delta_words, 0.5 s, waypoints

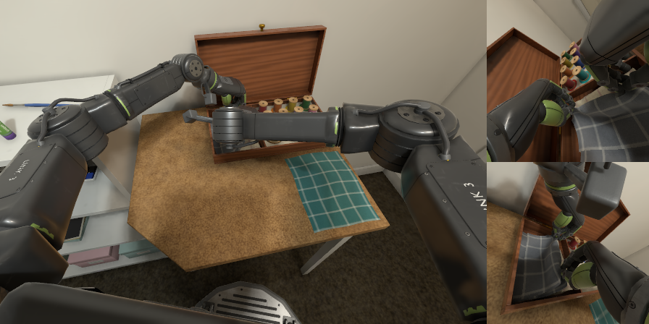R 0 447 460, 6 97 23, 28 -24 93, 0, tips 18 43 122, 23 54 125, 6 46 125, -13 47 122, -28 49 109. L -25 450 577, 7 98 19, -91 14 -40, 0, tips 17 -48 120, 24 -56 126, 5 -38 121, -13 -47 122, -27 -49 109. Base. Head 9 52. Camera 514, 0 79 62, 100 0 0

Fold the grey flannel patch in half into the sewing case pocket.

R right 3 down 4 tipaway 0t501523488i497484493m498492495r500500500l501500500 L right 3 down 4t501482490i496518492m500500500r500500500l500500500 B500500500
